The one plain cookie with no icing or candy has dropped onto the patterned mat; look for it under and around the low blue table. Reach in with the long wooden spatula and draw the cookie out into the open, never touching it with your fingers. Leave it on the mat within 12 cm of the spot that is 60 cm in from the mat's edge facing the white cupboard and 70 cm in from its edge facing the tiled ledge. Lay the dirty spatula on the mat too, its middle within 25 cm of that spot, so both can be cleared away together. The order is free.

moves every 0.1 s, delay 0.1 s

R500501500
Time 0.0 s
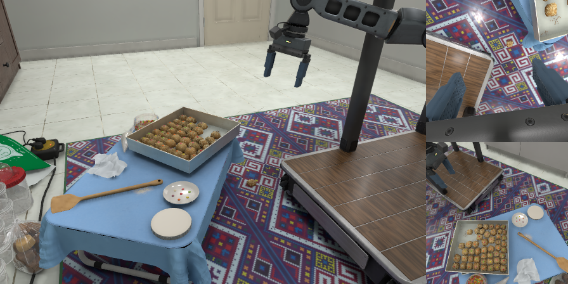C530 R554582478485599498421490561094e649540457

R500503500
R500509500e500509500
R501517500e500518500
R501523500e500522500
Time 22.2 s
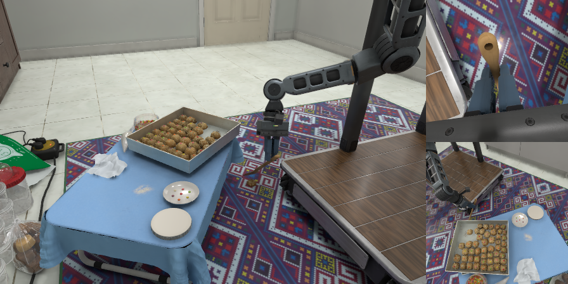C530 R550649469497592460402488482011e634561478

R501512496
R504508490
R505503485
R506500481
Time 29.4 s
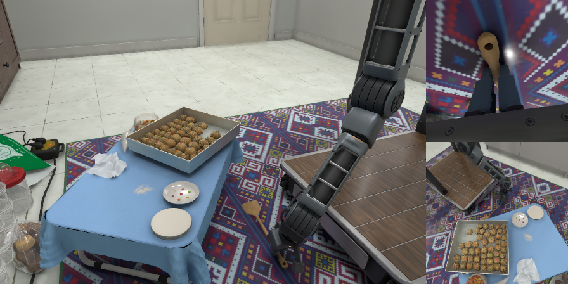C530 R550695415489591539404500473011e604576432

hold
hold
hold
hold
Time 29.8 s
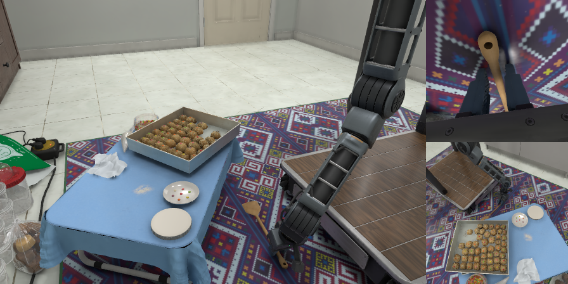C530 R550694415489591539404500473028e605576432

hold
R500496500
R500491500500500500506
R500483500
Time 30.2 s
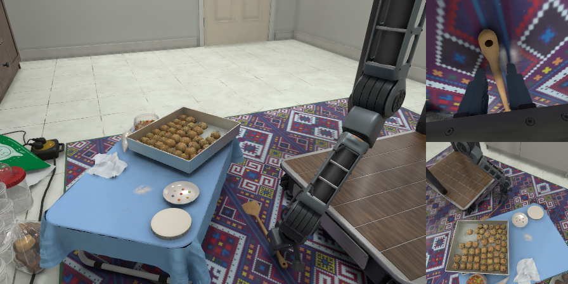C530 R550693415489591539404500473028e605576432

R499474500500500500521
R500465498
R501458496500500500531
R501455494
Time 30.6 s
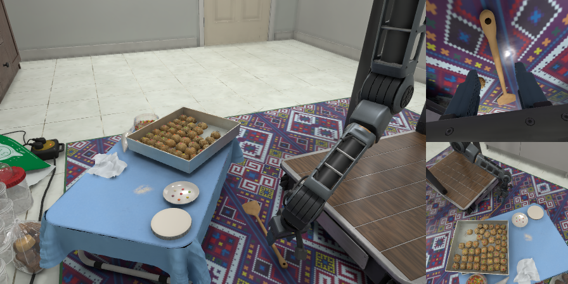C530 R550680414489591539404500473054e613576437

R502456493500500500531
R502462493
R501470494501500500518
R501480495
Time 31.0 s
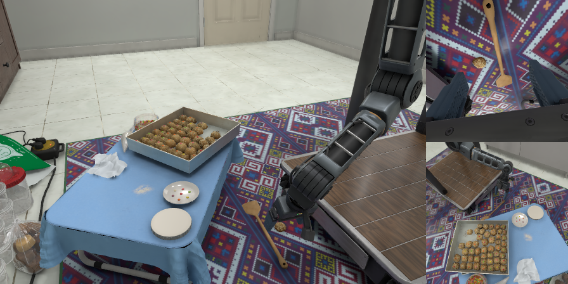C530 R551662411489592539404500473090e621575443

R501488497
R500495499
hold
hold
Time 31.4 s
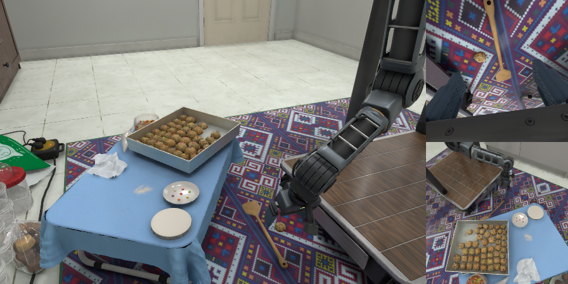C530 R551657410489591539404500472094e622574443

hold
hold
hold
hold
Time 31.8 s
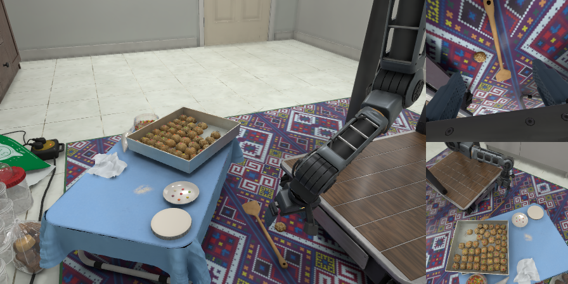C530 R551657410489591540404500473094e622574443

hold
hold
hold
hold
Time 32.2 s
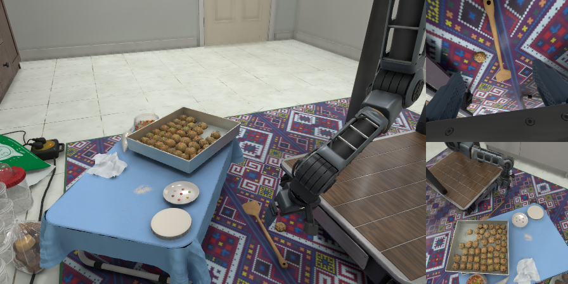C530 R551657410489591540404500473094e622574443

done
